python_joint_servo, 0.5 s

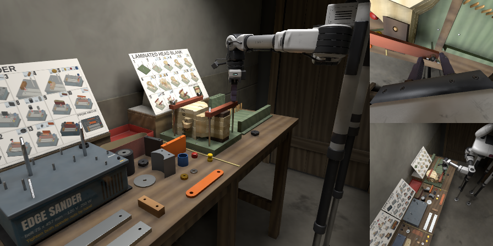R joints -110 98 86 126 81 88 -50, 508 282 992, 1 0 -100, 55 -83 1, 40. Torso joints 687. Base. Camera -42 1202 1248, 63 -70 -33, -75 -67 -2
arm.servo_j([-1.923, 1.712, 1.504, 2.197, 1.421, 1.531, -0.864])
arm.gripper.move(0.040)
torso.move(0.687)
base.move(0.000, 0.000, 0.000)

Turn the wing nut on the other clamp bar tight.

arm.servo_j([-1.915, 1.710, 1.510, 2.203, 1.427, 1.526, -0.878])
arm.gripper.move(0.000)
